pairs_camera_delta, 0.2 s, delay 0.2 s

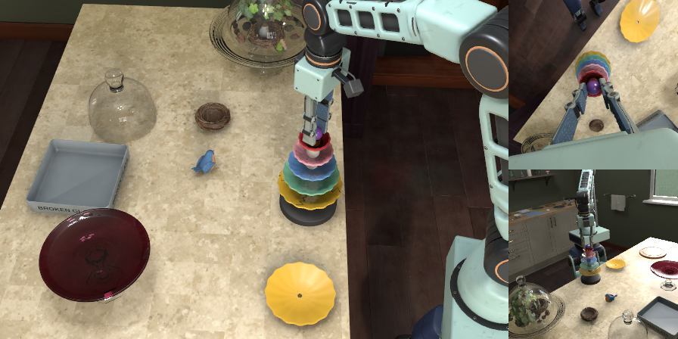R 122 -80 1241, 0 65 76, -60 61 -51, 30. Base. Camera 1143, 0 -64 -77

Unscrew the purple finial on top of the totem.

position x=+0 y=+1 z=-1 rotation rx=+0.0 ry=-1.3 rz=-1.6 grip=-7
